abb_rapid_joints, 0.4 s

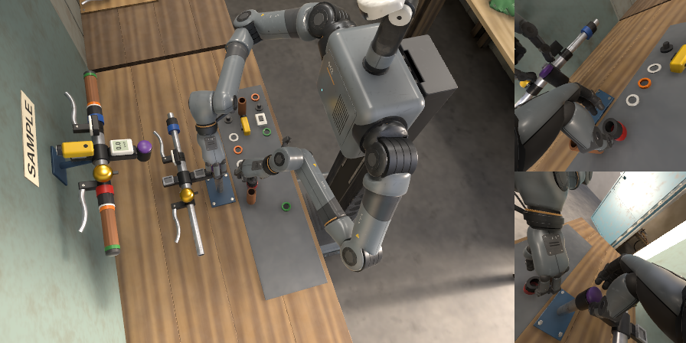R joints 41 46 -49 118 75 -63 -27, 477 2 1066, 8 4 -100, -2 100 4, 35, tips 17 21 124, 26 72 125, 6 73 125, -13 40 67. L joints 14 41 -74 126 -10 -71 66, 358 9 939, 0 0 -100, -93 36 0, 49, tips 17 -14 123, 27 -80 124, 6 -80 124, -13 -40 66. Torso joints 818. Base. Camera 521 539 2210, -13 -39 -91, -97 25 3
T_ROB_R: MoveAbsJ [40.6,45.7,-49.2,117.8,75.0,-63.3,-27.4], vmax, fine, tool0;
T_ROB_R: g_MoveTo 35.4;
T_ROB_R: Set_thumb [16.7,20.5,123.6];
T_ROB_R: Set_index [25.8,72.2,125.2];
T_ROB_R: Set_middle [5.6,72.6,124.9];
T_ROB_R: Set_ring [-13.1,40.0,66.6];
T_ROB_L: MoveAbsJ [13.7,40.9,-74.1,125.9,-10.2,-71.1,65.6], vmax, fine, tool0;
T_ROB_L: g_MoveTo 49.2;
T_ROB_L: Set_thumb [16.9,-13.9,123.2];
T_ROB_L: Set_index [26.5,-79.5,124.5];
T_ROB_L: Set_middle [5.6,-79.6,124.4];
T_ROB_L: Set_ring [-13.1,-40.3,66.5];
Set_torso [818.5];
Set_base [0.0,0.0,0.0];

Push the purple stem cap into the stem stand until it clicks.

T_ROB_R: MoveAbsJ [43.6,44.3,-49.0,114.8,79.3,-67.5,-26.7], vmax, fine, tool0;
T_ROB_R: g_MoveTo 9.9;
T_ROB_R: Set_thumb [16.9,31.3,123.7];
T_ROB_R: Set_index [25.0,58.5,124.4];
T_ROB_R: Set_middle [5.6,57.8,124.1];
T_ROB_R: Set_ring [-13.3,40.0,66.8];
T_ROB_L: MoveAbsJ [13.7,40.9,-74.1,126.0,-10.3,-71.2,65.6], vmax, fine, tool0;
T_ROB_L: g_MoveTo 49.3;
T_ROB_L: Set_thumb [17.0,-13.7,123.2];
T_ROB_L: Set_index [27.0,-79.6,124.5];
T_ROB_L: Set_ring [-13.2,-40.3,66.3];
